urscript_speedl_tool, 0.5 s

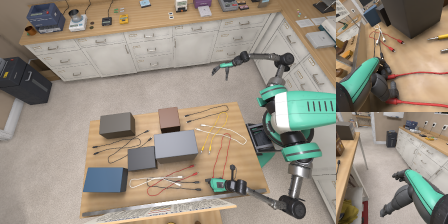R 368 1004 780, -23 88 -42, -88 -1 47, 96, tips 15 -12 123, 21 106 124, 4 106 125, -13 107 122, -28 104 102. L 242 1115 19, 0 98 18, 100 -1 6, 14, tips 17 -26 106, 17 -67 107, 6 -43 74, -10 -40 66, -21 -39 59. Base. Camera 1110, -5 90 43, 100 5 0

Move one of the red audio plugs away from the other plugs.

speedl(in_tool([0.000, 0.000, 0.000, 0.00, 0.00, 0.00]), a=5) # right
rq_move(0) # right
set_thumb([0.000, 0.000, 0.000]) # right
set_index([0.000, 0.000, 0.000]) # right
set_middle([0.000, 0.000, 0.000]) # right
set_ring([0.000, 0.000, 0.000]) # right
set_little([0.000, 0.000, 0.000]) # right
speedl(in_tool([0.001, 0.000, -0.005, 0.00, 0.00, 0.00]), a=5) # left
rq_move(239) # left
set_thumb([0.002, -0.010, 0.000]) # left
set_index([0.002, 0.015, 0.001]) # left
set_middle([0.000, 0.000, 0.000]) # left
set_ring([0.000, 0.000, 0.000]) # left
set_little([0.000, 0.000, 0.000]) # left
set_base([0.000, 0.000, 0.000])
